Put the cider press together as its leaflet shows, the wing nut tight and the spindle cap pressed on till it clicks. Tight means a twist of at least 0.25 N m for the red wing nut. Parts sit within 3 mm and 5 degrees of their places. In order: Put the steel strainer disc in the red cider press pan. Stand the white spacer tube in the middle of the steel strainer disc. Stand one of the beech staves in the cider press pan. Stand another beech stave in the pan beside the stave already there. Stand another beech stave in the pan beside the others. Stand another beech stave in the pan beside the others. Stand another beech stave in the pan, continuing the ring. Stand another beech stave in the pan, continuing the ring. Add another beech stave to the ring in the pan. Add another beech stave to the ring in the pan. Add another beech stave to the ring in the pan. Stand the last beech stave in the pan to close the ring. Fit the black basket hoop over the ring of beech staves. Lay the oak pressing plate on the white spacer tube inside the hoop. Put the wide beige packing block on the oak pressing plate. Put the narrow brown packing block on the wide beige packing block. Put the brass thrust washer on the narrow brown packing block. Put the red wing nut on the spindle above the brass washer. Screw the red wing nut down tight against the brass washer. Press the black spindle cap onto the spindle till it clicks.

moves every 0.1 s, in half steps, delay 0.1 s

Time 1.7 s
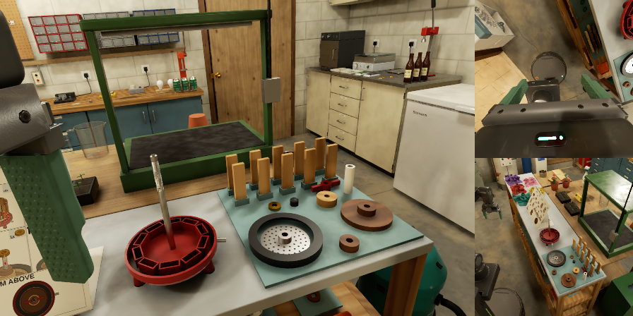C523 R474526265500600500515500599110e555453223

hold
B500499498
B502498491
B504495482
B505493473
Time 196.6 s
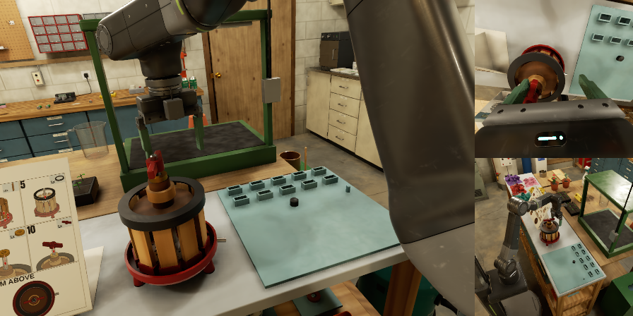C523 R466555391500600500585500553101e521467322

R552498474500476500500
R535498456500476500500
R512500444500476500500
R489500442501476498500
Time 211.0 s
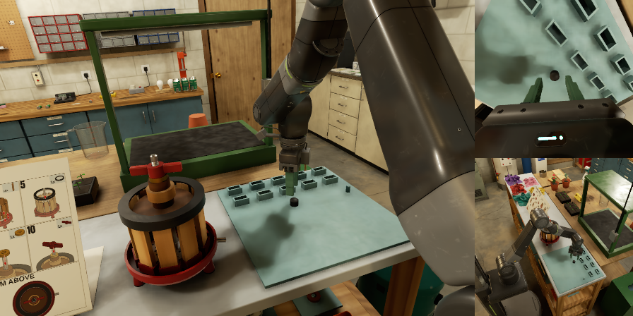C523 R532601423500600500537500593046e538479355

hold
hold
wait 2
R500500497
R498500496
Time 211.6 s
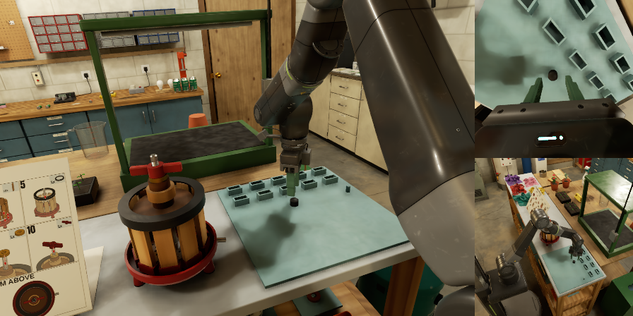C523 R532601423500600500537500593046e538479355

hold
hold
hold
R502522497
R504544495
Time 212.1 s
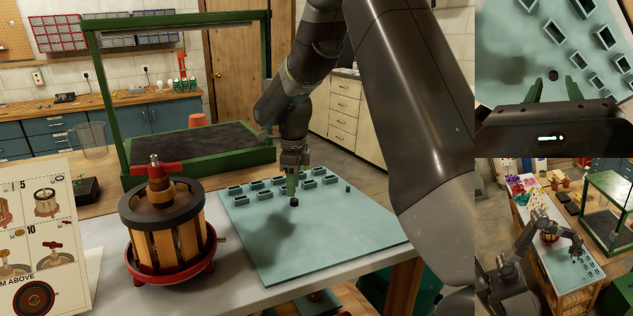C523 R532602423500600500537500593046e538479355

R505546496
R505534496
R504518495
hold
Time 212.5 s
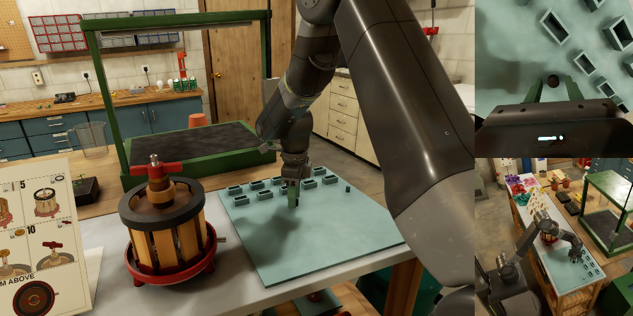C523 R533611422500600500537500593046e537483360

hold
R500498497502500501460
R498500499502500501460
R501500498500500500460
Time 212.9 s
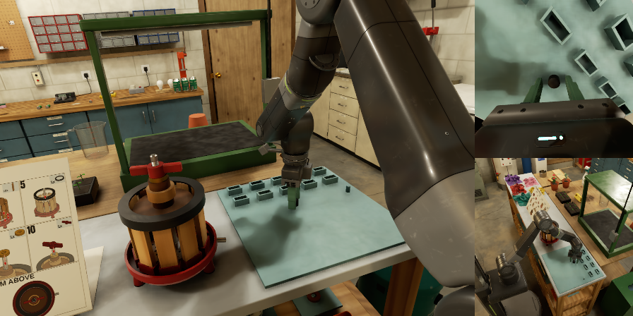C523 R533611422499600501537500593046e537484360

R501498498500500500460
R501498498500500500477
hold
R500494497
R500468497
